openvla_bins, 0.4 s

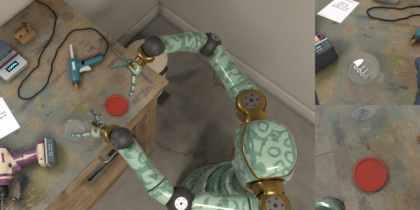R -126 -78 1312, -66 64 40, -54 -77 33, 83, tips 0 -60 90, 0 59 91. L -240 57 1247, -78 -24 58, 52 -77 37, 83, tips 0 50 96, 0 -49 97. Camera 1328, 4 -42 -91

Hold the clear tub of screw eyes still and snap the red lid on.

127 140 153 128 128 128 255 128 128 128 128 128 128 127 139 153 128 128 128 255 128 128 128 128 128 128
